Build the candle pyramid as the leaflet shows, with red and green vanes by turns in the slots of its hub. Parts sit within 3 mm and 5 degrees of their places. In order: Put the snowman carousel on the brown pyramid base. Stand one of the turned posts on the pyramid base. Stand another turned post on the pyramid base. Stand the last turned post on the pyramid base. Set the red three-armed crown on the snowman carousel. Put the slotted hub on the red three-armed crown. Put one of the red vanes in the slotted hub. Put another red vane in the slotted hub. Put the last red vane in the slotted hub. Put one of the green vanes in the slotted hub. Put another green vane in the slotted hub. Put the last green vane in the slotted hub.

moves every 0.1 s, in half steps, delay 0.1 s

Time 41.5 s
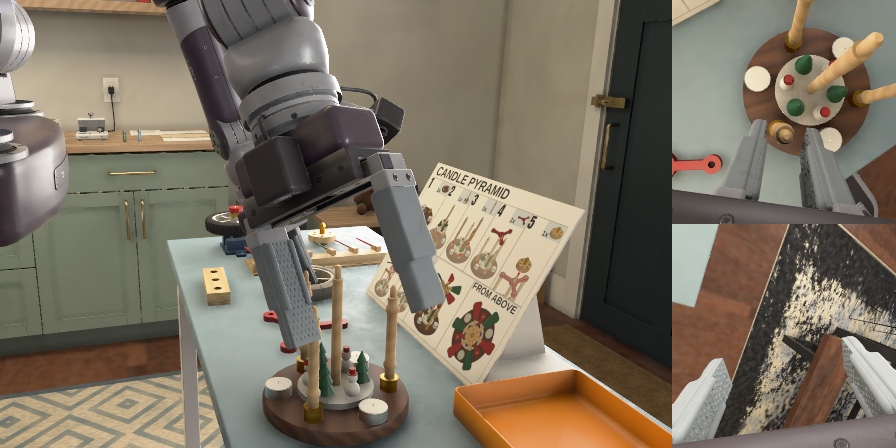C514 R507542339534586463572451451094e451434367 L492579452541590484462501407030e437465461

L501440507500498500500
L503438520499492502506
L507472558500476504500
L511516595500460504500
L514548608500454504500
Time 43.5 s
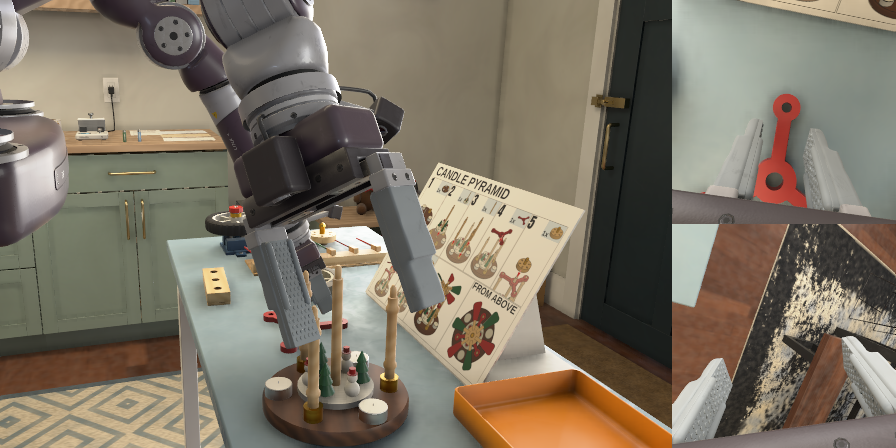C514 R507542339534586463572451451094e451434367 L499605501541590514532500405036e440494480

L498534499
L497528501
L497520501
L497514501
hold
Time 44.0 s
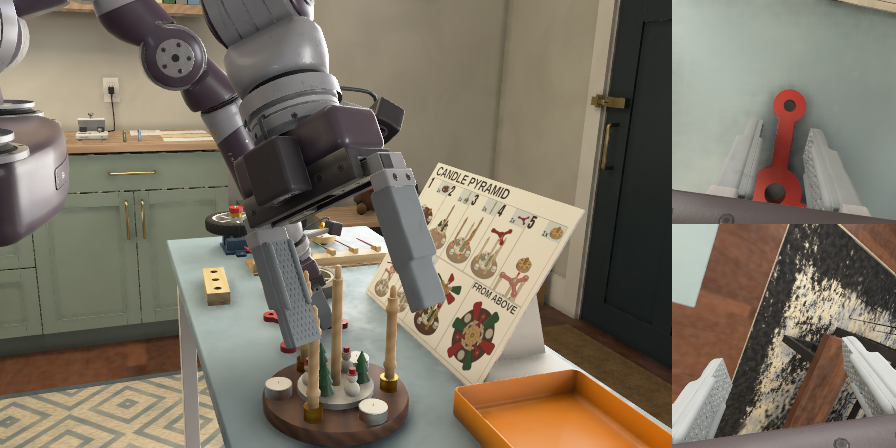C514 R507542339534586463572451451094e451434367 L499612501541590514532500405036e440502480

L498500499
hold
L498498499500500500464
hold
hold
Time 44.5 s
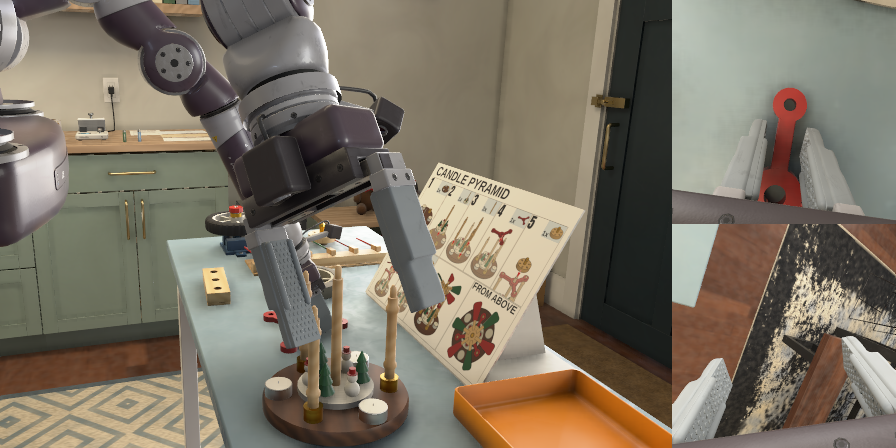C514 R507542339534586463572451451094e451434367 L499613501541590514532500405015e440503480

hold
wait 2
L497476501
L498448499
L501414494
L502390485
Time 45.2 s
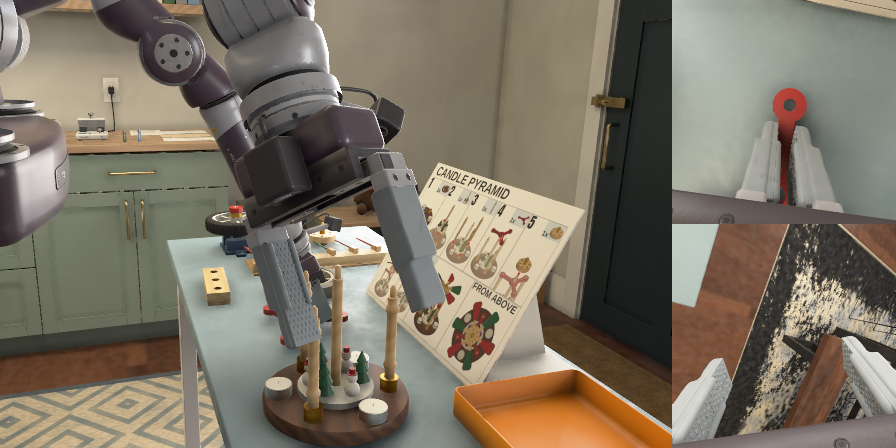C514 R507542339534586463572451451094e451434367 L499608501541590515532500405013e440498480

L507378472499502502500
L511378460499504502500
L512386445499506502500
L515396431499508502500
L520408415499508502500
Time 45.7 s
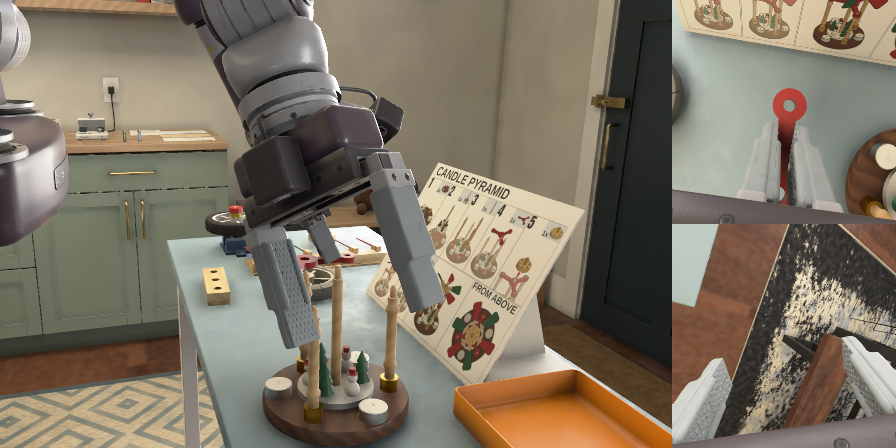C514 R507542339534586463572451451094e451434367 L502577493541590514530501405013e440468474

L524420403497508501500
L525438393497510501500
L525454384499512502500
L528470378500512500500e508486436
L527484380498512499500e507504438
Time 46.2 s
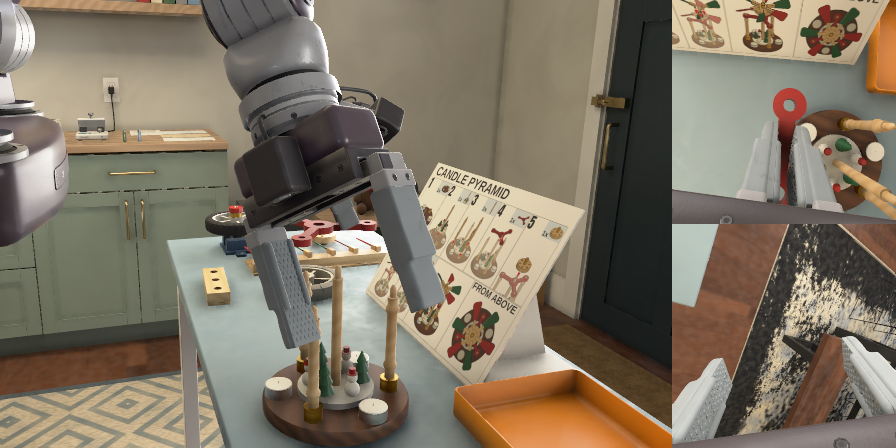C514 R507542339534586463572451451094e451434367 L508558466542590510522501402013e443451460

L524498394498512499500e512516445
L519510412498510499500e513522455
L513516443
L507516470
L501510487498502499500
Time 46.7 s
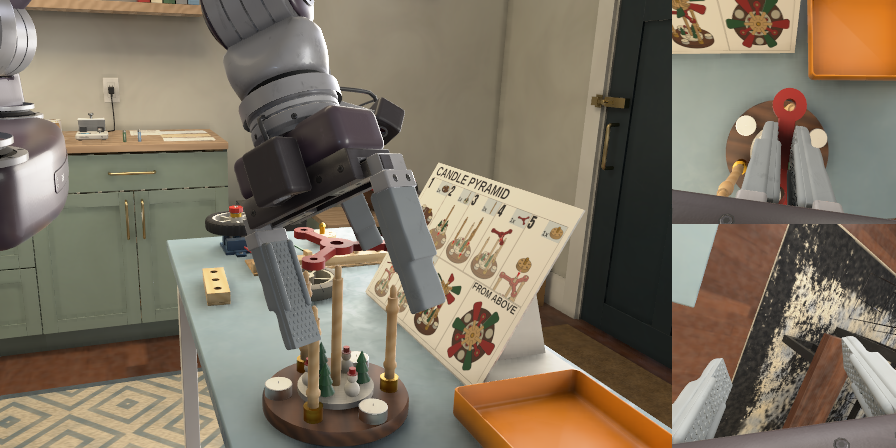C514 R507542339534586463572451451094e450434367 L515559441542590506514500401013e445455446

hold
hold
hold
L497508501
L497518501
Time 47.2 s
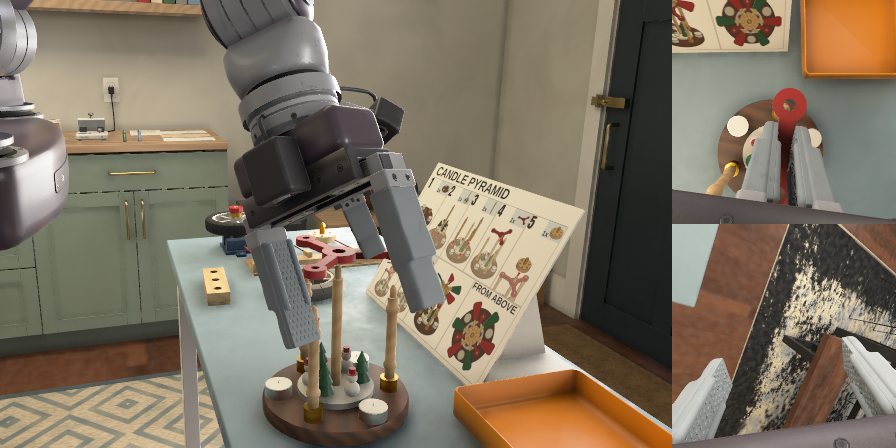C514 R507542339534586463572451451094e450434367 L515560439543590505513500401013e446456445

L497524501
L497524501
L496526500
L497524501
L496518503
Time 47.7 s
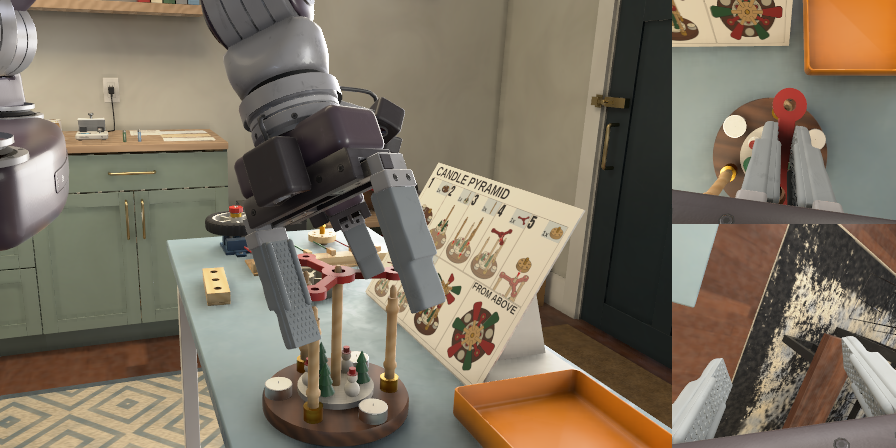C514 R507542339534586463572451451094e450434367 L515568439542590505513500401013e447461445

L497512501
L497508501
L497508501
L497508501
L497510501
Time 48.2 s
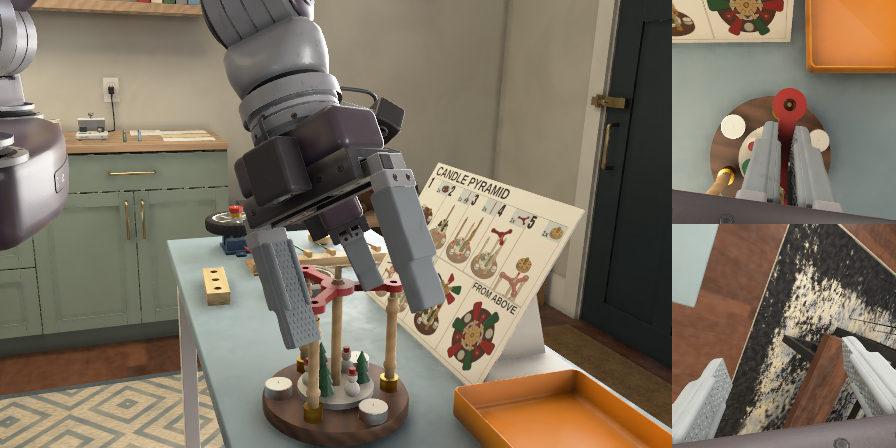C514 R507542339534586463572451451094e450434367 L515571439543590505513500401013e448465445

L497510501
L497510501
L497506501
hold
hold
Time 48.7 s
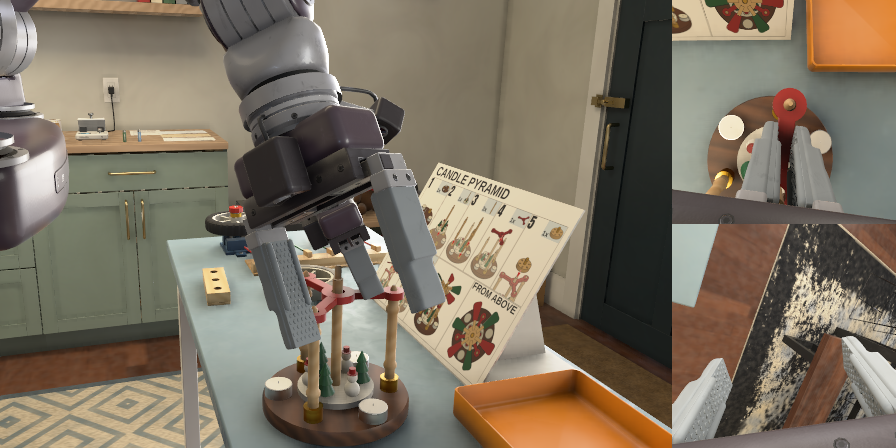C514 R507542339534586463572451451094e450434367 L515574439543590505513500401013e449468445

L495498502500500500517
hold
L497498501
hold
hold
hold
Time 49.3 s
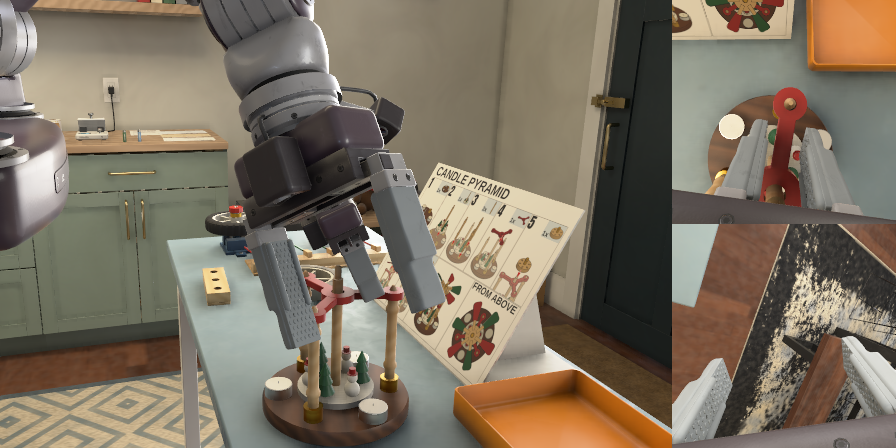C514 R507542339534586463572451451094e450434367 L515574439543590506513500401030e448467445

L497476501
L493452505500498500500
L474434527497492501500
L451430551495482504540
L430446573493474508540
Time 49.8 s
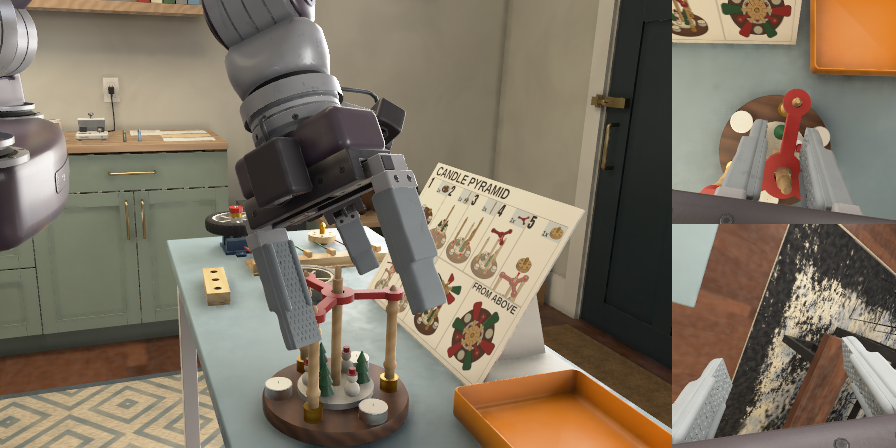C514 R507542339533587463572451451094e450434367 L512563442542591506517499402030e446459446

L413466587493468512540
L407482595493464512526
L406490596494462511500
L406498596496460511500
L404502596497460510500
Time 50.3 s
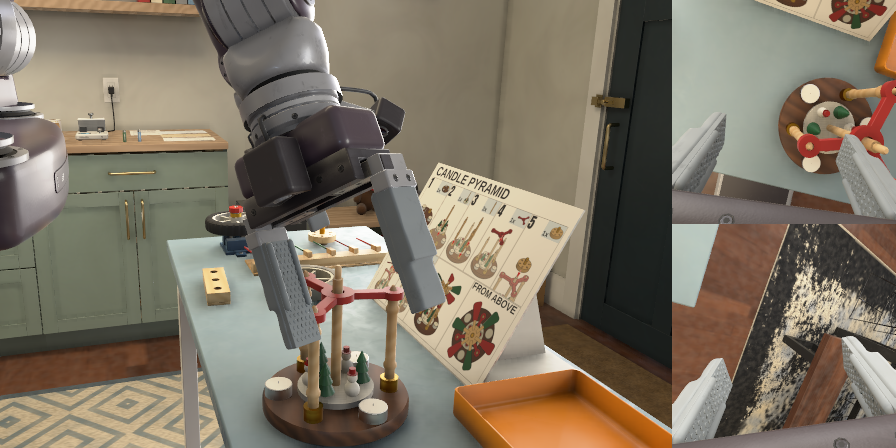C514 R507542339533587463572451451094e451434367 L489557466532594511547495412094e435445458

L404504596497462510500
L404506596499462511500
L404508596500460509500
L406508596501460507500
L405510594502460508500
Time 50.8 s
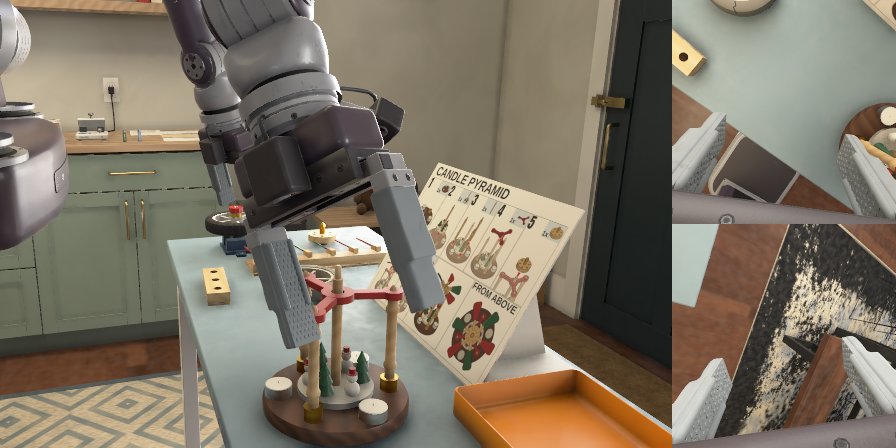C514 R507542339534587463572451451094e450434367 L465559492519597517575497434094e425441471

L405512594502460508500
L407512595505460507500
L407514595506460506500
L407514595506460506500
L407514595506460506500
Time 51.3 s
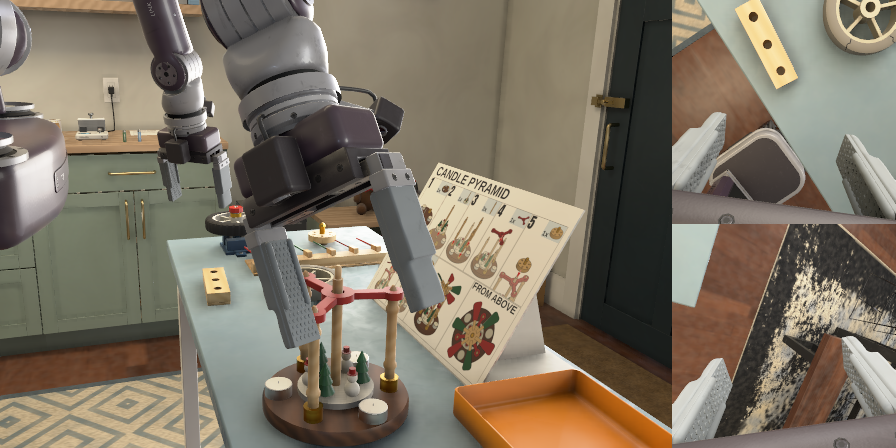C514 R507542339534587463572451451094e450434367 L440563517507597523594502465094e415443484

L407516595509460505500
L408516593511462506500
Re502500501 L408516593511462504500e459536532
L408516593511460504500
L408516593511460504500
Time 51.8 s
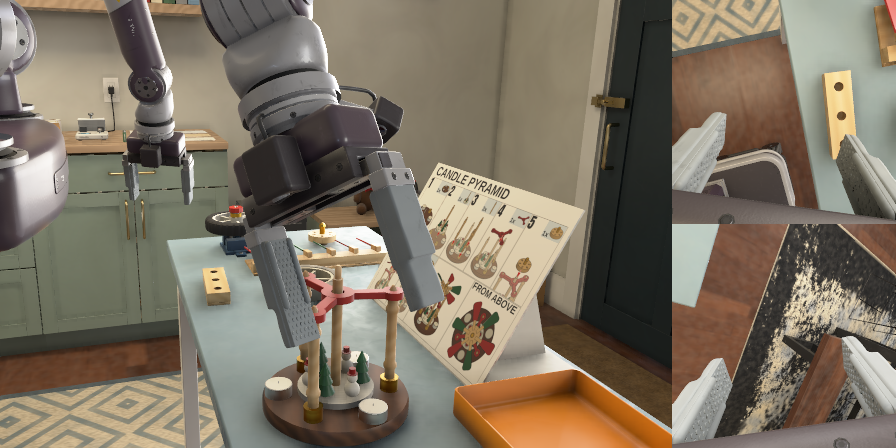C514 R507542339534587463572451451094e451434367 L415568543494595530600506501094e405451496

L408516596512462502500
L407518595514464503500
L408518593514464503500
L409518594517464502500
L409518594517464502500
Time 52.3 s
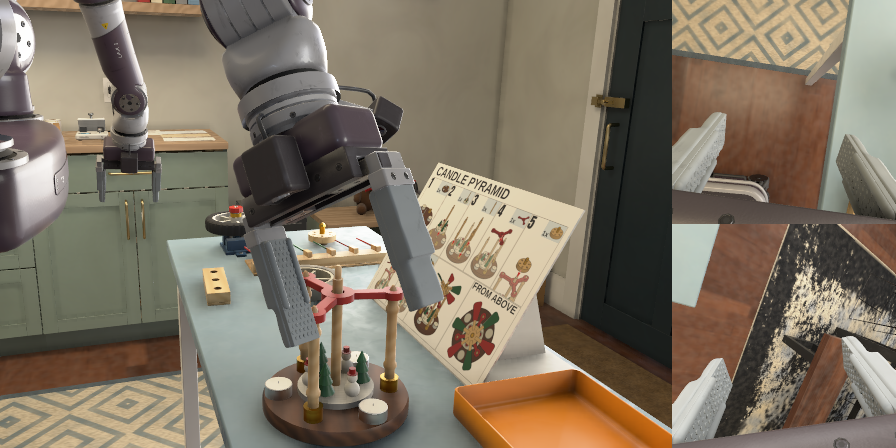C514 R507542339534586463572451451094e451434367 L391573568482592535594505535094e395461509

L416516586517468502500
L425514575515474502500
L444510556513480501500
L464504537509486500500
L481498517506494501500
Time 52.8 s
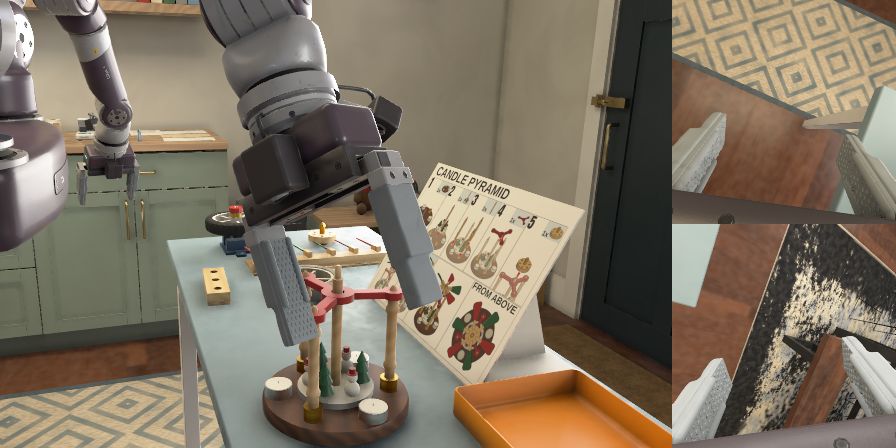C514 R507542339534586463572451451094e451434367 L372578587473588539582500557094e387474520

hold
hold
hold
L500498500
hold
B501502497
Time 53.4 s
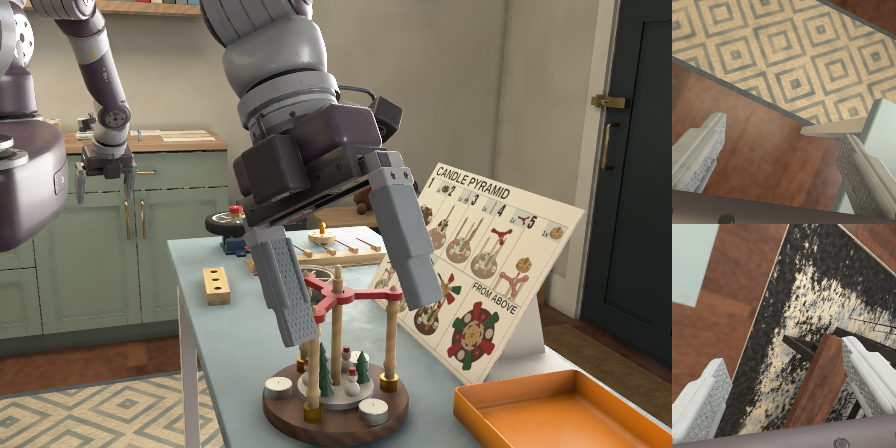C514 R507542339534586463572451451094e451434367 L371578589472587540581499558094e386475520

B505509487
B510519474
B516529460
B521537449
B525543439
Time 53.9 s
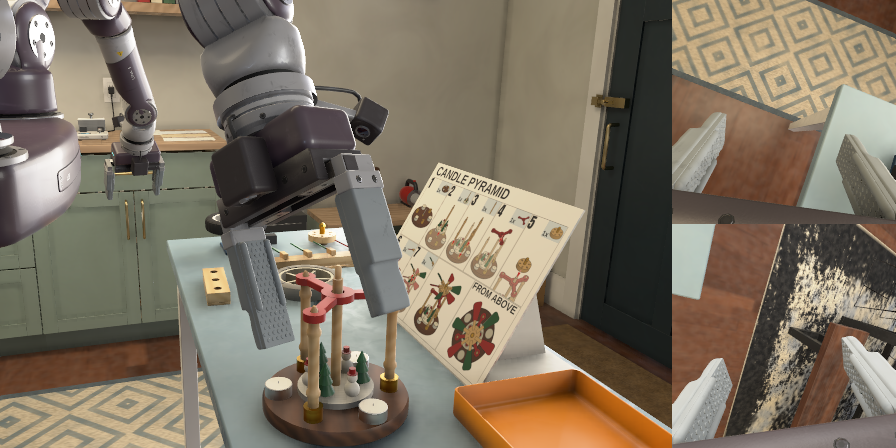C514 R502542338531587461568451445094e448434371 L385577597475587543585499552094e395475528

B528548432
B530551427
B531552425
B531551426
B529549431
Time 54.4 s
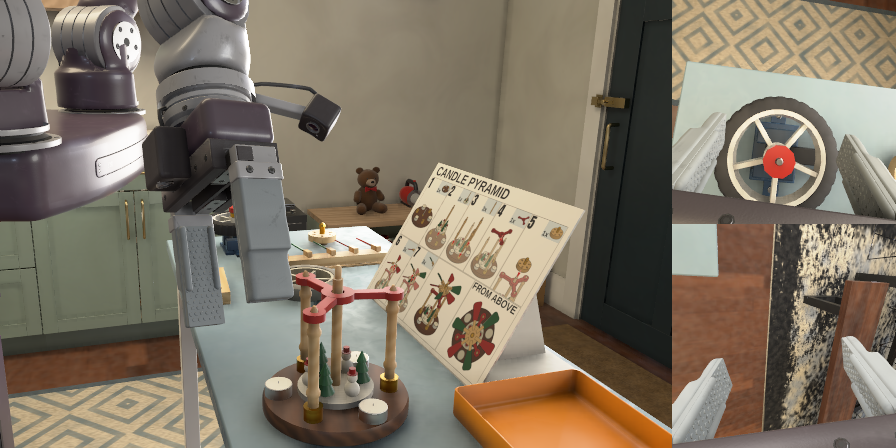C514 R485542342519586453550451429094e442434386 L445578624488587548597499526094e431475552

B525544438
B521537447
B517530458
B512521471
B506511485
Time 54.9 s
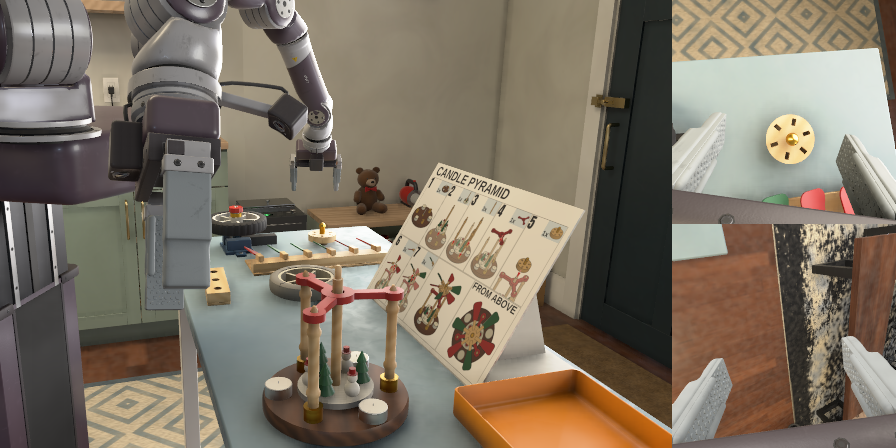C514 R474542348509586450535451420094e441434400 L492578632497587549600500506094e465475564

Re502498502 Le498508498
hold
hold
hold
hold
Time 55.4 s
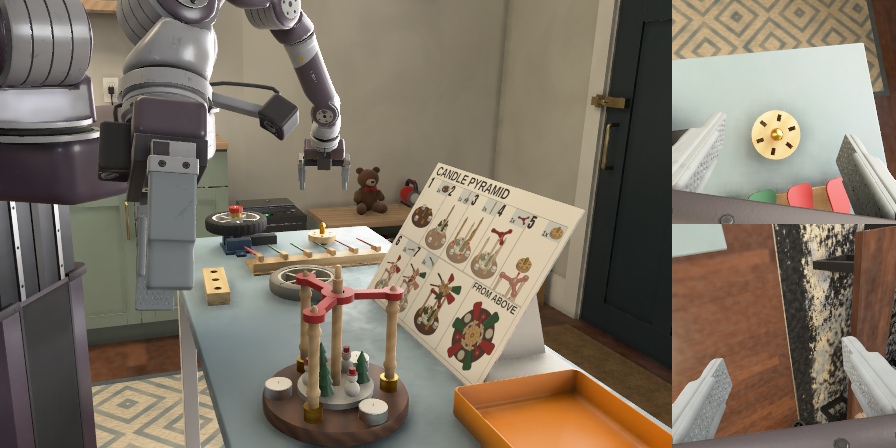C514 R472542347508586450533451420094e441434402 L494577631498587550600499504094e469476565

hold
hold
hold
L498500498
L498522498
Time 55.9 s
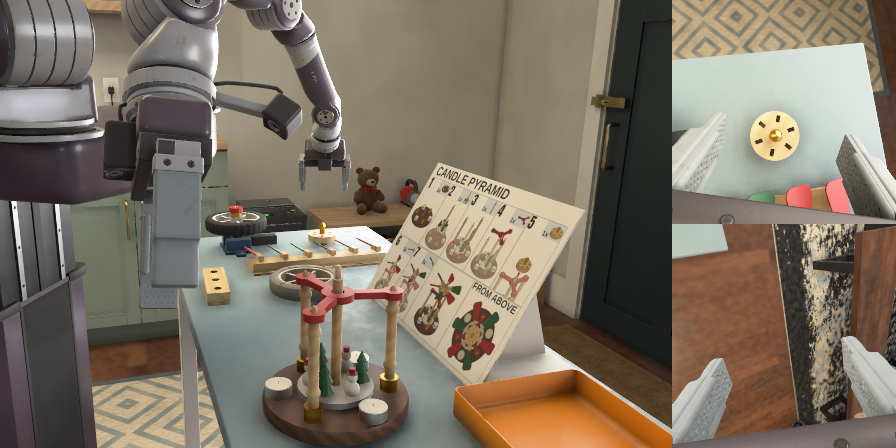C514 R473542348508586450533451420094e441434402 L495578631498587549600499504094e469476565

L498546500
L496572500
L496584498
L496570498
L498542498
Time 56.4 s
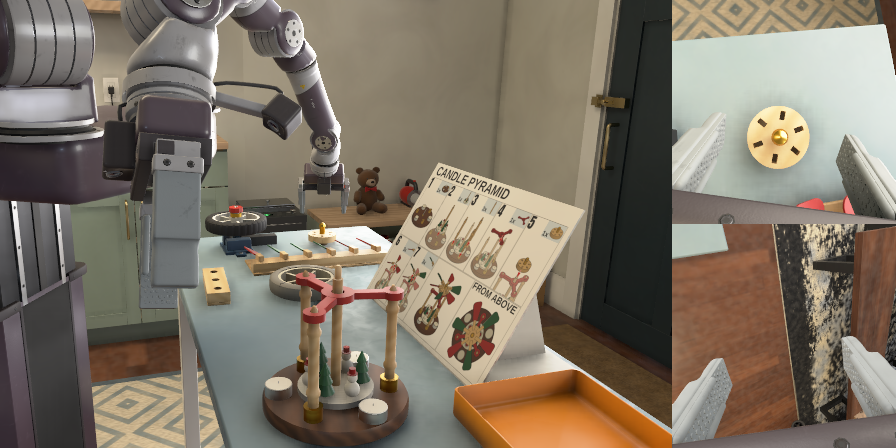C514 R473542348508586450533451420094e441434402 L494595632498587549600500505094e471489567

L498518498
hold
hold
hold
L500498500500498500500
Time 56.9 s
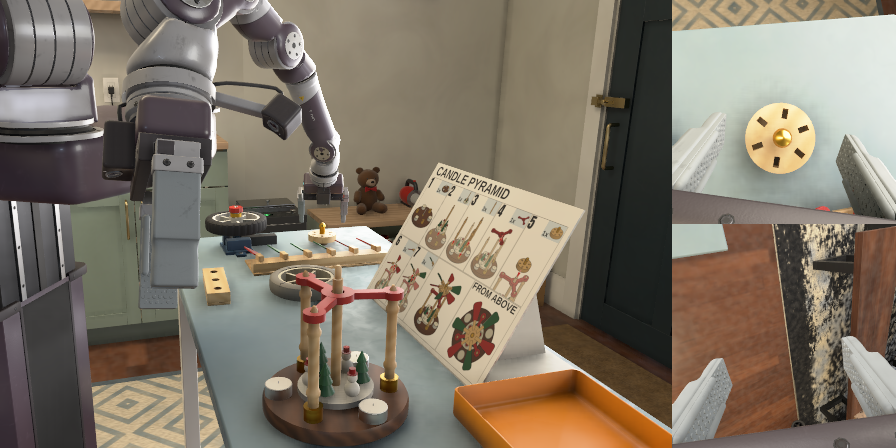C514 R473542348508586450533451420094e441434402 L494599632498587549600499504094e471495567

hold
L498508498
L498522498
L498532500
L500536500
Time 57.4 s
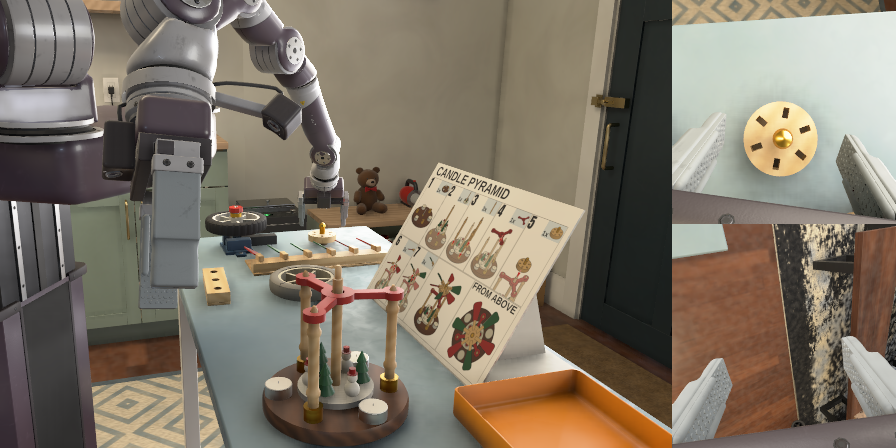C514 R473542348508586450533451420094e441434402 L494602632498587549600500505094e471497568

L500534498
L500530498
L500524498
L498516498
L498508498
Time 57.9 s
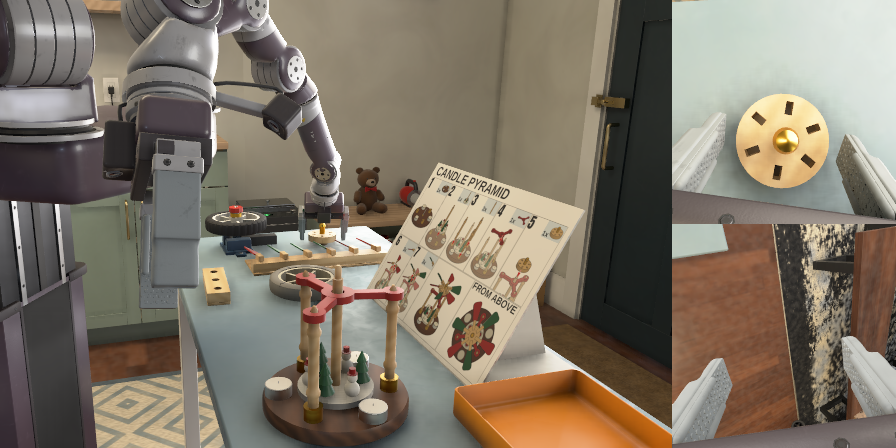C514 R473542348508586450533451420094e441434402 L495611632498587549600500505094e471506568

hold
hold
hold
L498498498500500500460
L498498498500500500460
L500498500500500500460
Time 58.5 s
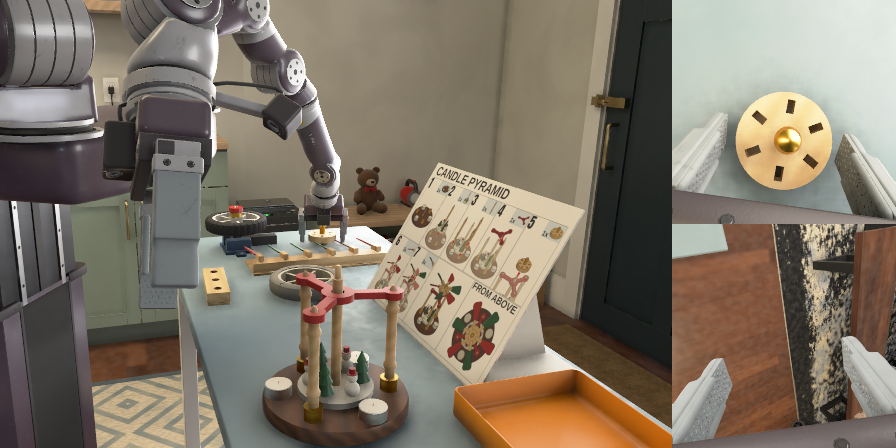C514 R473542348508586450533451420094e441434402 L494612632498587549600500505076e471507568

L500498500500500500490
L498498498500500500490
L498498498500500500490
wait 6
L500498496
hold
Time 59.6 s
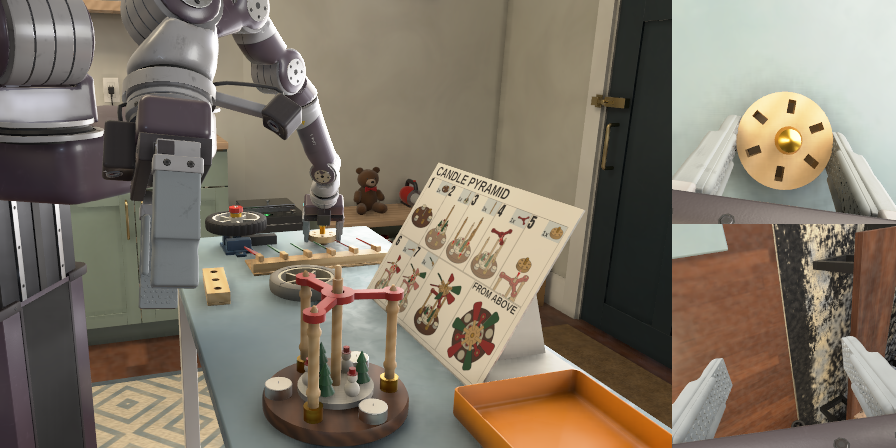C514 R473542348508586450533451420094e441434402 L494612632498587549600500505071e471507568

hold
hold
L497474492500502500500
L499450480496508500500
L502432446488522505500
L506426409480536507500
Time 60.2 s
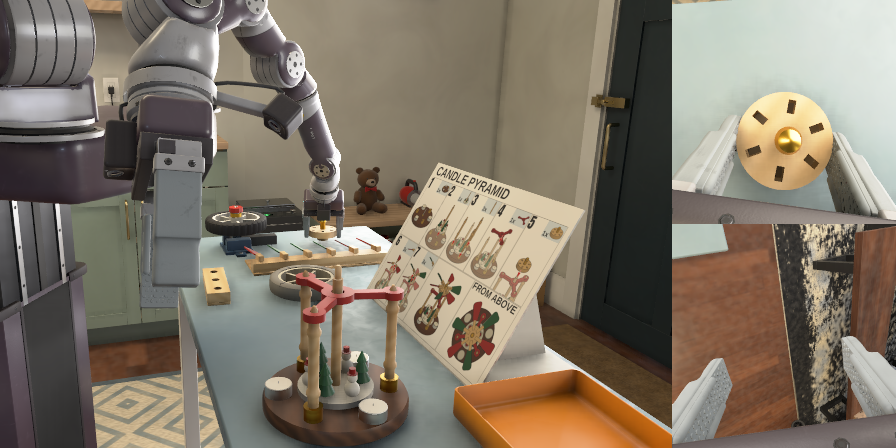C514 R473542348508586450533451420094e441434402 L495607630499587549600500503071e471501567

L506430385477544510500
L505440375475550510500
L507450371474556508500
L507454371476558506500
L505456369478560506500
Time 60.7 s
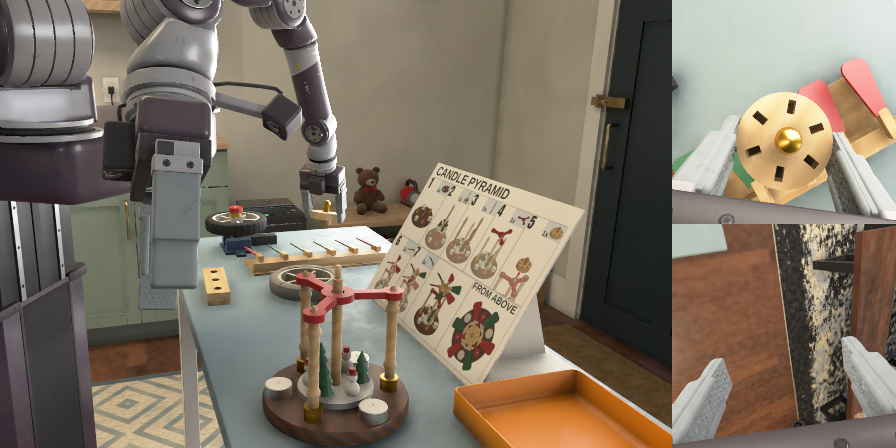C514 R473542348508586450533451420094e441434402 L497590601508595530592505461071e472473559

L504458365480560503500
L506460365482560501500
L506462365482562499500
L504464365482562497500
L504464365484562495500
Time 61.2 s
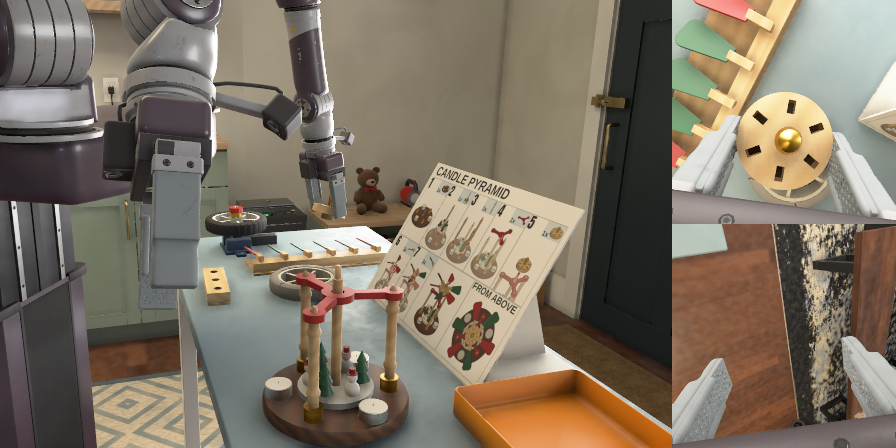C514 R473542348508586450533451420094e441434402 L499579566516598509557498418071e474456548

L504466365488564495500
L502468365487564493500
L502468365487562491500
L504468365489562491500
L502470367489562491500
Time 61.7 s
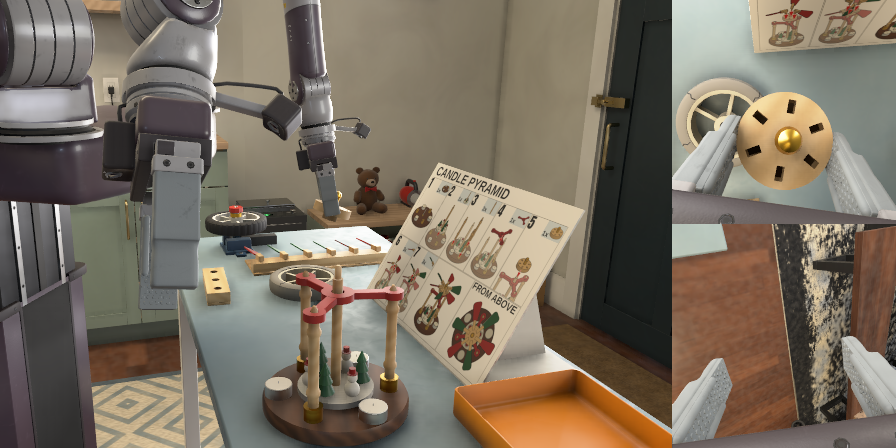C514 R473542348508586450533451420094e441434402 L501571533520598490508489401071e473447530

L502470367489562489500
L505472367491562487500
L503474367491562487500
L503474367491560485500
L505474367491560485500
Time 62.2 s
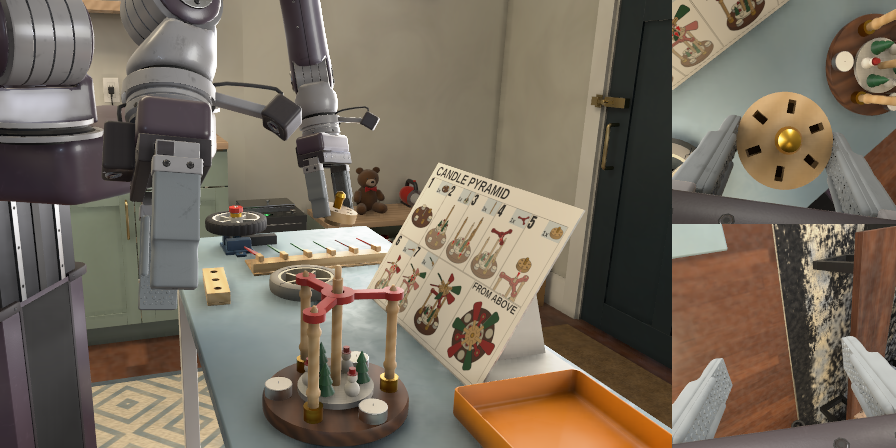C514 R473542348508586450533451420094e441434402 L503563494518594472447486417071e470443512

L503476367491558485500
L503478367493558482500
L505482367493556482500
L503486373491554485500
L502494392491546487500
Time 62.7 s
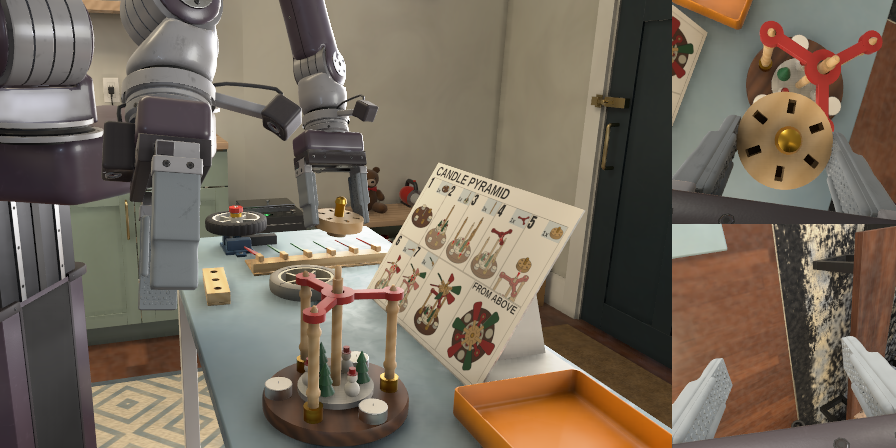C514 R473542348508586450533451420094e441434402 L504557457513590459410494457071e469444496

L502500414493534488500
L502506444495522492500
L500510470496514494500
L499506488
hold
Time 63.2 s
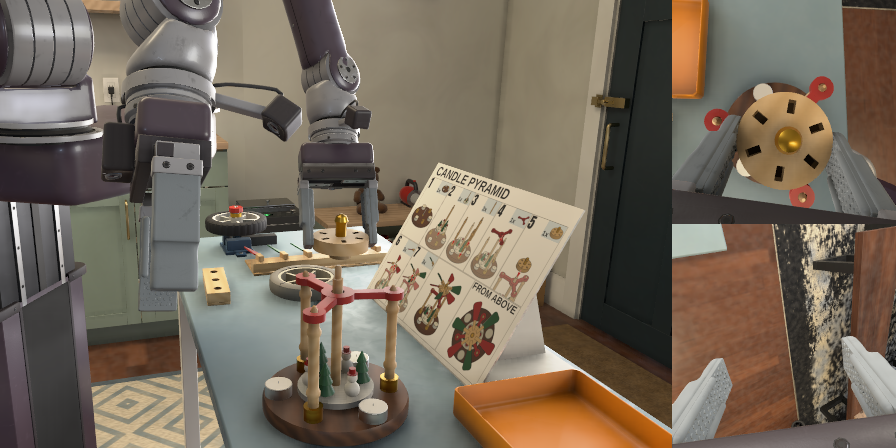C514 R473542347508586450533451420094e441434402 L504559437508588453401501484071e472449487

hold
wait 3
L498498504
hold
L498498504
hold
